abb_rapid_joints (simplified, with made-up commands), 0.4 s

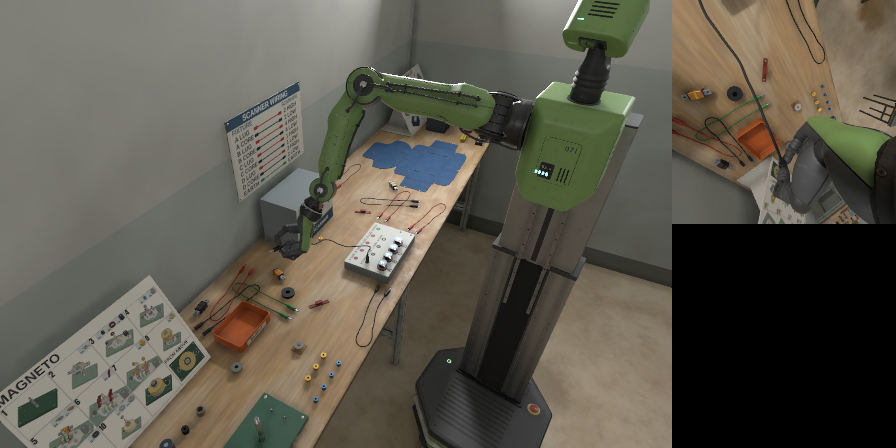R joints -58 114 91 -13 -4, 488 -575 265, 64 -66 -39, 12 58 -80, 1, tips 17 35 107, 18 57 108, 6 45 63, -10 43 56. Torso joints 897. Base. Camera 1107 136 1059, -62 -50 -61, -61 79 -1
MoveAbsJ [-58.3,114.4,91.4,-12.7,-3.6], v10, fine, tool0;
g_MoveTo 1.1;
Set_thumb [17.4,34.8,106.6];
Set_index [18.4,56.9,108.4];
Set_middle [6.5,44.9,62.9];
Set_ring [-10.2,43.3,56.0];
Set_torso [897.1];
Set_base [0.0,0.0,0.0];

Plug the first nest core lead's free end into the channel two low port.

MoveAbsJ [-54.5,109.3,98.1,-19.8,-9.0], v80, fine, tool0;
g_MoveTo 0.3;
Set_thumb [18.8,44.3,101.5];
Set_index [20.4,47.2,102.5];
Set_middle [6.5,44.9,63.1];
Set_ring [-10.2,43.3,56.1];
